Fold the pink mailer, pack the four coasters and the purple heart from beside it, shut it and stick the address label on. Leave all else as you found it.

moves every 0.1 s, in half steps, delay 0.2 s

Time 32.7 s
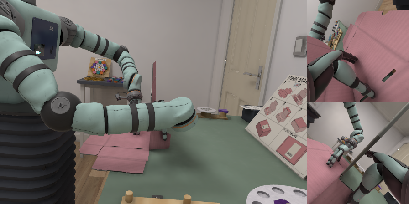C513 R509559437489581558487441580081t497476594i518617585m503627587e450536375 L488576468526597499500501600081t513511603i518410604m503410605e457506556

Rt497503500i508503496 Lt505496501
Rt501500500i513504495
hold
Lt504497501
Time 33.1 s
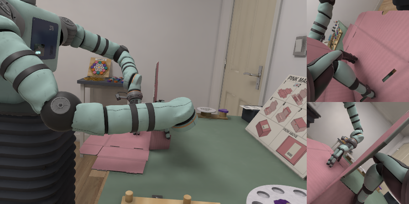C513 R509559437489581558487441580081t490479592i522619582m503627587e450536375 L488576468526597499500501600081t513511603i518410604m503410605e457506556

hold
Rt495500499i494496505m500496504 Lt504496501
R501480472498502500500t518493499i491483515m500459518 Lt504495501m501498499
R506454427494506501500t522492498i492478518 Lt505494501
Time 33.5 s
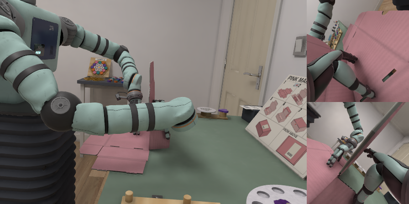C513 R509559437489581558487441580081t492478592i527621580m503627587e450536375 L488576468526597499500501600081t513511603i518410604m503409605e457506556

R505460393486512501500 Lt505494502
R499490377480518504500i499485509 Lt505493502m500501500
R489510374478526504500i500487507
R479516376478532502500i500489506
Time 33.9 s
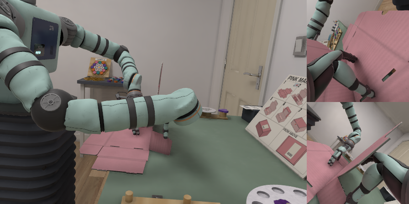C513 R510553419492585552494448585081t511470590i518600598m503587605e446533361 L488576468526597499500501600081t513510603i518409604m504408604e457506556

R453512394490538499500t500501500i500498501m500499500
R420506424505544493500t500511508i499495501m500493501
R401496480521538486500t500502502i500500501m500499500
R398486545536526476500t500506504i500499501m500501500
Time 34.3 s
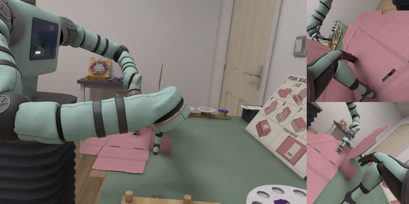C513 R503556394505590543518457588081t513470590i518590603m503586605e423537344 L488576468526597499500501600081t513511603i518410604m504409604e457506556

R404482584543518471500t500507504e365586574
R414482600545512469500t500512507i500498501
R414488598549508469500i500497501
R411496588553506470500t500507504 Lt505493501
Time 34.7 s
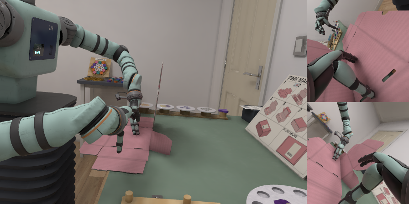C513 R479553407533570564522429566081t513481599i518588604m503585605e392553356 L488576468526597499500501600081t513511603i518410604m504409604e457506556

R409508572557506472500t500507503e392520620
R407520554560504476500e404500601
R403532548552502480500i500499501e417488589 Lt505494501
R399542555541502486500t500515503i500489502m500495500 Lt505495501
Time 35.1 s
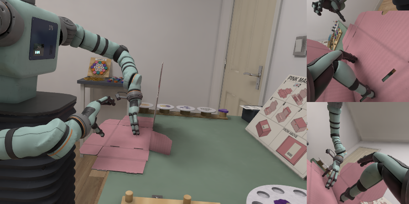C513 R459553423547530583508405530081t513490603i518586605m503586605e368558381 L488576468526597500500500600081t513510603i518409603m504409604e457506556

R418548547527500491500t500501500i500499500m501500500 Li501505502m499501501
R453550529t500499500i500502499m500501500
R479550514t500495499 Lt505496501i501506502
R494548505 Lm500502501
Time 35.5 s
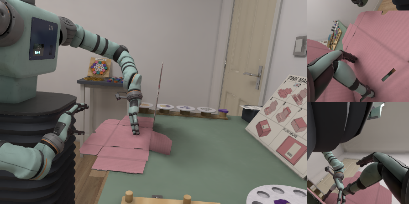C513 R442563432550510586501401510074t513495605i518579607m504584605e356555393 L488576468526596500500500600081t513510603i518409604m503408604e457506555

R508538501
R520520500 Lt505496500
R528502499498500500500 Lt505496500
R530490501494502501500 Lt504497500
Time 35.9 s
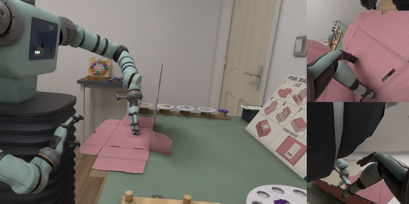C513 R443571432549509587501400510078t513493604i518582606m503586605e361557392 L488576468526597499500501600081t513510603i518410604m503409605e457506556

R521476510480504500500 Lt505497500
R506462521462508498500e467486495
R501456528449510491500e459482474 Lt501497502m500503501
R506454534442510482500e471484455 Lt500490503i500508502m500505500
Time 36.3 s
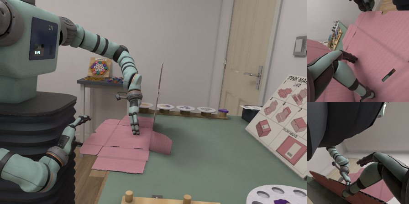C513 R448568434551519584501402521079t513492604i518582606m503586605e360556392 L488576468526597499500501600081t513511602i518410604m504409605e457506556

R517456530441506494500t498504501e500492424 Lt501482504i500513504m500508501
R534460521446502520500e544502401 Lt501480503i500514504
R550466513454504539500t495508502e584516419 Lt502485503i501510503m501504501
R561474510457508551500t494509502e615528464 Lt502489503i502511503m501508501
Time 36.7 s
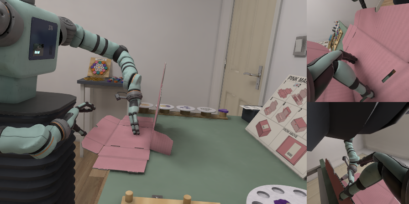C513 R451560440554556563502424565081t516488603i518582606m503586605e361555377 L488576468526596498500502600081t511507604i516412605m502412605e457507556

R567488509458508563500e650532488 Lt501493502i502507501m501505500
R571504507459506571500t493509502e686516487 Lt501495502i502504501m501504500
R575516502462512574500t493508502e691492484 Lt501497501i503502501m501501500
R574522498464522576500e676470492 Lt502498501i503500500m501499500
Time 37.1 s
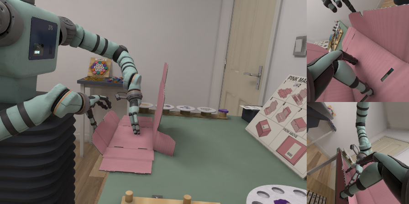C513 R462558442528586542530451582080t515491604i518582606m503586605e393560371 L488576468526596498499502600077t511506604i515417606m503417605e457507556

R571528491468532576500t493506501e645460499 Lt502499500
R565536483471540569500 Li504499500
R545530485481532548500 Lt502500500
R519512490492516521500t495502500
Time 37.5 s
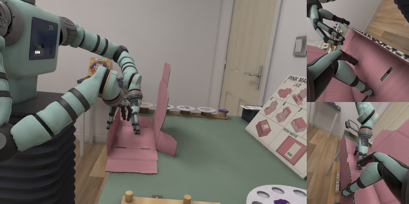C513 R476564440480596517561499579075t513496605i518582606m503586605e425552370 L489576468526596499499502600077t511507604i514417606m503418605e457507556

R504502496t496500500 Lm500499500
Rt497499499 Lt501500500
Rt498497499i500504499m500501500 Lt501501500i503499500m500499500
R512504501490504499500t498491497i500509497m500507499
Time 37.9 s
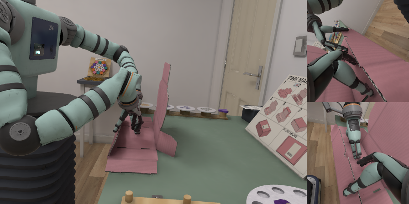C513 R480566439467593514569514571074t510497605i518583606m503586605e429550370 L489576468526596499499502600077t511507604i514417606m503417605e457507556

R532512503473514495500t499483493i500514493m500512495
R533516505463524496500t501481490i500513493m500513493
R510516503464532498500t501484490i500510494e525494528
R488512503468534499500t498491492i500507495e511502529
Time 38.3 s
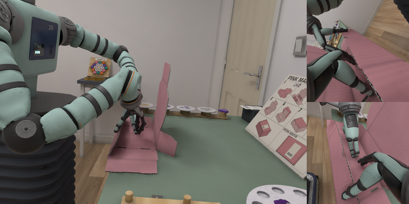C513 R484569439469595504574521563081t511484601i518592603m503594603e435548373 L489576468526596498499502600078t511507604i514416606m503417605e457507556

R473508507472530501500t499496495i500505496
R463506508480518500500t498500498i500504497
R458504502490506501500t499503499i501503497
R462508500t499503500i501503497
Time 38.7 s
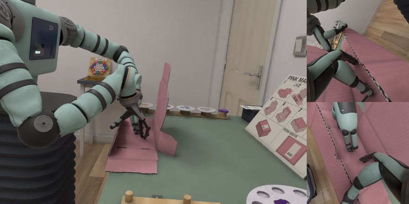C513 R481571439469594489587533538081t510471591i517597601m503600598e436549378 L489576468526596498499502600078t511507604i514416606m503417605e457507556

R470514499500500502500i500503497
R478514498i500503497m501499501
R488514499t499501500i500504496m502496503
Rt499500500i501504495m502494504
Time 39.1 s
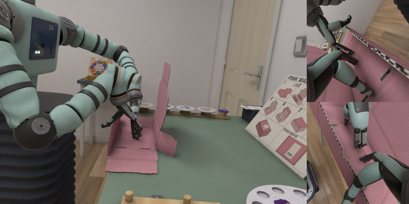C513 R475572439470594488588533535081t510472590i517598600m502605596e432551377 L488576468526596499499502600078t511507604i514416606m503416605e457507556

Rt498500498i501504494m503493504
Rt499504503i500493503m503495502
Rt501502502i500490506
Rt502502503m502496501 Li502500500
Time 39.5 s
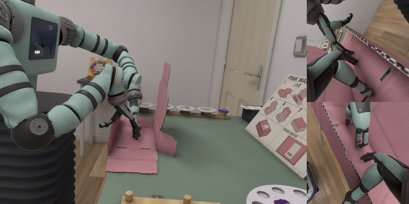C513 R474572440471595487588532534081t511470589i518601596m501605596e432551378 L488576468526596499499502600078t510506604i514416606m503416605e457507556

Rt501502502i500494504 L498498504501498514500t502503499i502498499m500498499
Ri500494503m501498501 L499476510504494534500t500508497i502490496m500491497
L502458534508492537500t502513494i503486493m500485494
Rt500503502i501492503m500498501 L501454568515492529500t500513494i502488494m500486494
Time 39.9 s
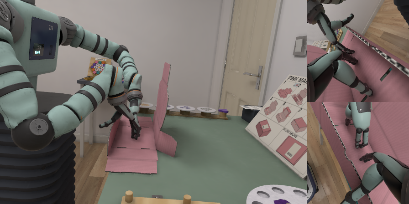C513 R474572440471595488588532535081t513472592i517596601m503601597e432551378 L488575469519598500497501600079t511507604i515416606m503415605e459502555

L500464595520496520500i502489493
L501474604523498510500t500504497
L505482608523500504500t501502499
Rt499503502m500499501 L511486609521500504500i500497498
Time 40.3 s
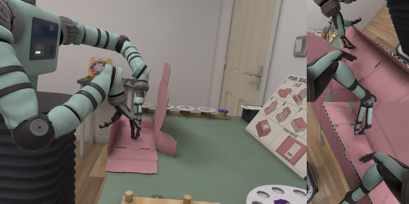C513 R474572440471595488588532535081t514472592i517595601m503600598e432551377 L488567486500599511493489599081t512521598i518404601m503400599e455490563

L523490606516500502500
L537494601510500501500
L559500582506500501500
L582508556
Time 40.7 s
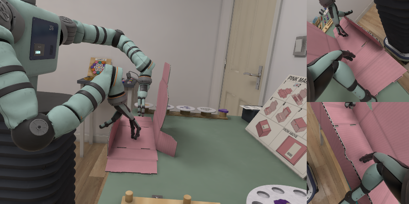C513 R474572440471595488588532535081t514473593i517595601m503600598e432551377 L492565510499597524493476597081t513522598i518400597m503400598e447486570

Rt499503501 L583512505
Rm500498501 L565514449e556522440
Ri501492503 L531508434
L495502452
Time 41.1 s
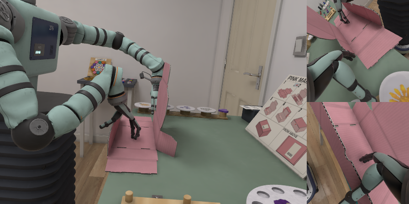C513 R475572440471595488588532535081t513473593i517595601m503600598e432551377 L508567518497597525493475597081t513522598i518400598m503400598e455491562

Rt500503502m500499501 L463500470
L440500480
L433498473
L437498458
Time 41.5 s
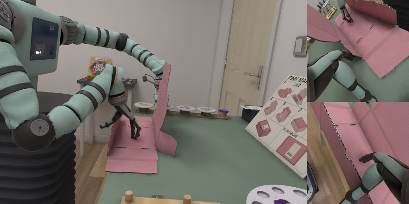C513 R475572440471595488588532535081t513474593i517594601m503600598e432551378 L505569509498597526493474596081t513522598i517400598m503400598e455489563

L454498443500502496500i501500500
L473496430501504490500
L491496431501506486500m501499500
L509498437500506482500
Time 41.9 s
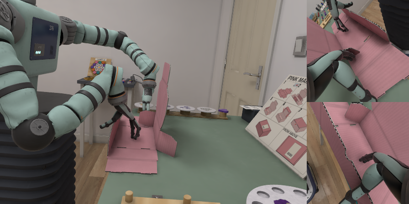C513 R475572440471595488588532535081t513474593i517594602m503600598e432551377 L494569499501597526493474596081t513522597i518400598m503400599e456488562

L525498449500504482500e526502465
L530498463501504486500m500498500e523502467
L524498477501502492500
hold
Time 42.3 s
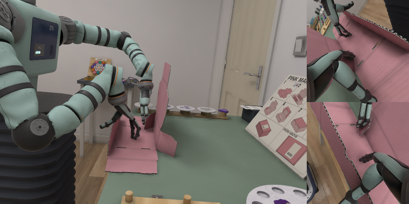C513 R475572440471595488588532535081t513474593i517594602m503600598e432551378 L497569487514596526493475596081t513522597i518400598m504400599e461489555

L502498498500500498500
hold
Ri500493503
hold
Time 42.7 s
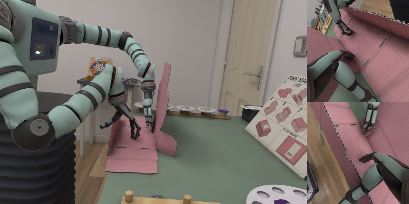C513 R475572440471595488588532535081t513474593i517594602m503600598e432551378 L500569485517595526493475596081t513522597i518400598m504399599e462489554

L482498518501498508500t499502498i500497498m499497497
L457498551500494520500m499496497
L450496584499494524500m499497497
L457492605498494522500t501501499m499498498
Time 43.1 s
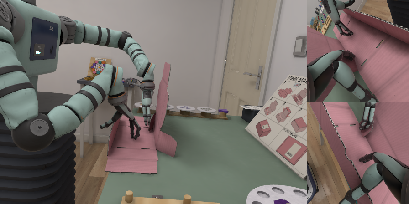C513 R475572440471595488588532535081t513474593i517594602m503600598e432551378 L495569490510596526493474596081t512523596i518398596m504397597e459488558

L449492608500496516500m500501500
L430494600
L415496575
L406498548m500501501
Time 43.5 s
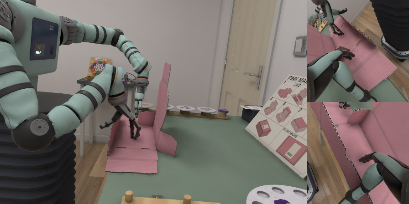C513 R475572440471595488588532535081t513474593i517594602m503600598e432551377 L480568515499597525493475597081t513524595i518397596m503396596e444484573

L408500520
L415500495
L441502470
L476502446
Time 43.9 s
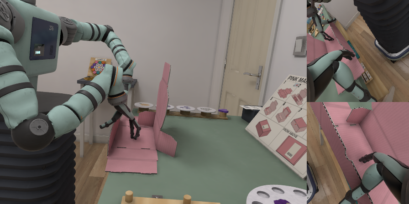C513 R475572440471595488588532535081t513474593i517594602m503600598e432551377 L463568519499597526493474596081t513524595i518397596m503397597e431480581

L514502446e548518475
L548500461e549508473
L565498471
L567496471
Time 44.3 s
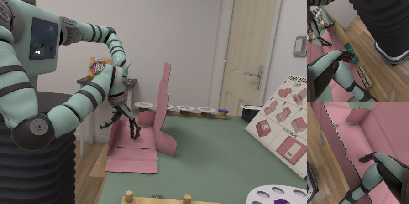C513 R475572440471595488588532535081t513474593i517594602m503600598e432551377 L465569509498597526493474596081t513524595i518397596m503397597e439483576

L558496460
L547496447
L532496438
L509498433m499499499
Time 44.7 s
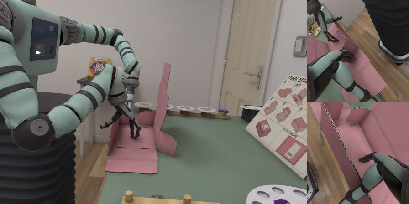C513 R475572440471595488588532535081t513474593i517593602m503600598e432551377 L478569501498597526494474596081t513524595i518397596m504398597e450486568

L489498437
L474496446
L470496461
L473498475
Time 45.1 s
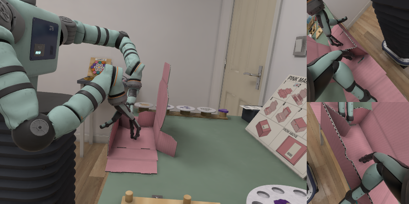C513 R475572440471595488588532535081t513474593i517593602m503600598e432551377 L476569486498597526493474596081t513524595i518398596m503397596e457489560

L484498486
L493498495
L514498519
L540498554
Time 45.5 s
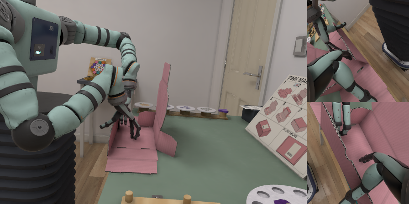C513 R475572440471595488588532535081t513474593i517593602m503600598e432551377 L474569485498597526493474596081t513524595i518397596m503397596e458490559

L533496583496496500500
L498494601494492499500
L475492607490488497500m501500501
L467494606484486498500
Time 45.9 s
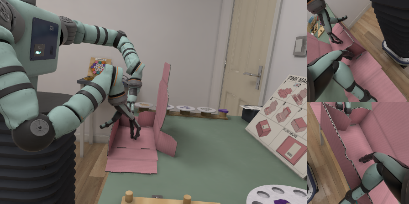C513 R475572440471595488588532535081t513474593i517593602m503600598e432551377 L478568501498597523490477597081t513524595i518397596m503397596e448486570

L464500602474486499500
L464506600463486496500
L474510581463486492500
L485510552471490493500
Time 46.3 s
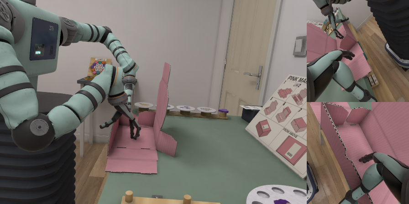C513 R475572440471595488588532535081t513474593i517593602m503600598e432551377 L469569526500600499478501598081t513524595i518397596m504397597e424481584

L489512533477494494500
L493512525477494494500e463530510
L492514523477494492500e447560512
L491524527473494491500e423594510
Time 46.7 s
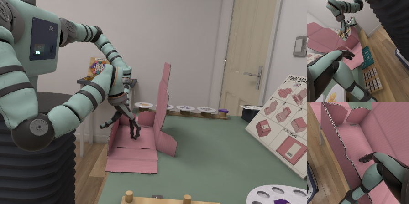C513 R475572440471595488588532535081t513474593i517593602m503600598e432551377 L467571532505598482474518595081t513524595i518397596m504397597e413485587

L489534531467492489500e415624497
L491548529463492490500e421640478
L498574516461494488500e446660449
L503598494463494488500e473672418
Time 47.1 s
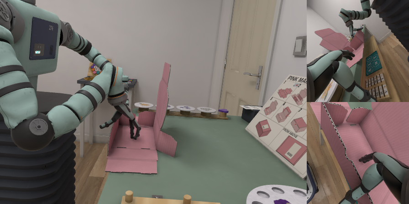C513 R474572440471595488588532535081t513474593i517593602m503600598e432551377 L466578538514590459472543586081t513524595i518397596m504397597e397509586

L506602463475496491500e496648406
L505588435487500495500e507612411
L506558407e498582422
L504528405e490554443
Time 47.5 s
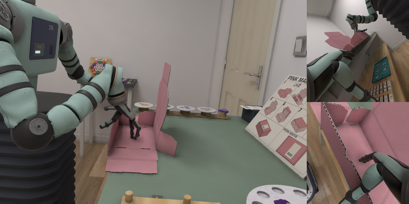C513 R474572440471595488588532535081t513474593i517593602m503600598e432551377 L467600530521578441474562573081t513524595i518397596m504397597e394540568

L502508445
L500500484
L500498496
hold
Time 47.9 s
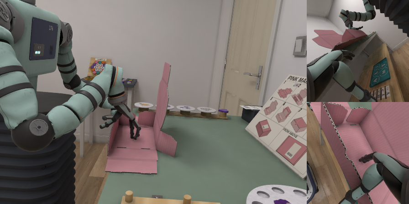C513 R475572440471595488588532535081t513474593i517593602m503600598e432551378 L468603520521579442473562574081t513524595i518397596m504397597e393547560

hold
hold
L502498496
hold
hold
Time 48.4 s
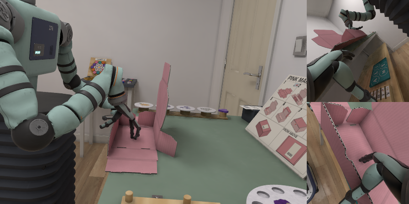C513 R474572440471595488588532535081t513474593i517593602m503600598e432551378 L468603520521579442474562574081t513524595i518397596m504397597e393547560

L501490468t500499500i500502501m500502501
L502482441t500495503i500506504m500506504
L500464444
L499448454t500497502i500505503m500506503
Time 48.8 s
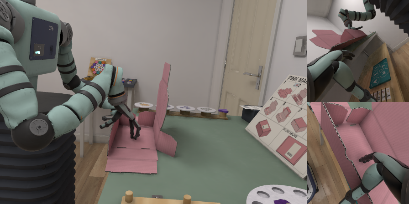C513 R475572440471595488588532535081t513474593i517593602m503600598e432551378 L469600512521579442473561574081t513522597i518400598m504400599e392548559

L501436468498500500500t500499501i500505503m500506503
L502430478t500499501i500505503m500506503
L504432483t500498502i500504503m500504503
L506436485t500497502i500505503m500504502
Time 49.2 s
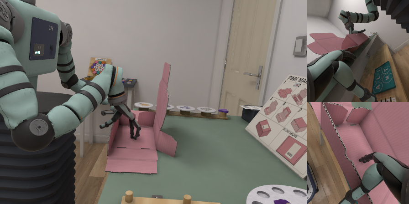C513 R474572440471595488588532535081t513473593i517594602m503600598e432551378 L469587505521579442473561574081t513519599i518406602m504408604e389546562

L510440485498508500500t500496502i500506503m500504501
L514444480500516500500t500494503i500507502m500505500
L517448472506520501500t500493503i500506502m499505500
L520454464510522503500t500494503i500503501m499505500e571470523
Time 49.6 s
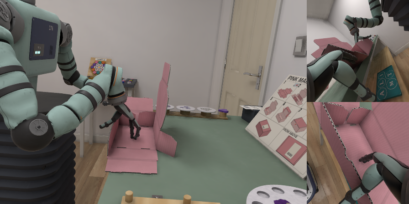C513 R474572440471595488588532535081t513473593i517593602m503600598e432551378 L471576503517579441477561576081t513515601i518412605m504414605e393541567

L528464461500522500500t500494502i500506500m500505500
L536470462486522497500m500504500
L537462470482520498500t500494501m500505500
L530452475482514498500i500503500m500505500
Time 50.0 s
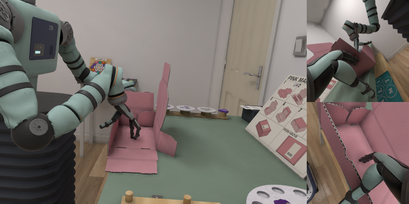C513 R474572440471595488588532535081t513474593i517593602m503600598e432551378 L477568495507578438491562578075t513509604i518420606m504422606e408539567

L519452468482508500500t500495500i500505500
L510460459484506500500t500495500m500505500
L504478457t500495500i500503500m500505500
L502498460500500500500t500495500i500504500m500505500
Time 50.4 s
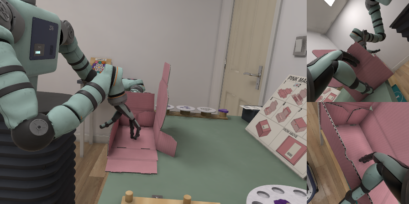C513 R475572440471595488588532535081t513474593i517593602m503600598e432551377 L482558487502569427498573569060t513501605i518429605m504428605e416541563

L500510464510500499500t500495500i500505500m500505500
L498516466516500500500t500495500i500505500m500505500
L499522472518498500500t500495500i500505500m500505500
L500524478522498500500t500495500i500506500m500504501
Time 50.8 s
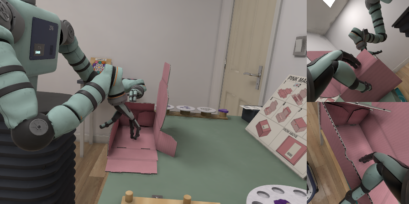C513 R475572440471595488588532535081t513474593i517593602m503600598e432551377 L482559481502573432498568573050t513496605i518434606m503435605e419542561

L500522482532500501500t500495500i500506500m500499501
L501520486540500502500t500495500i500500499
L499518492542500502500t500495500i500499500
L500516496542500502500t500495500
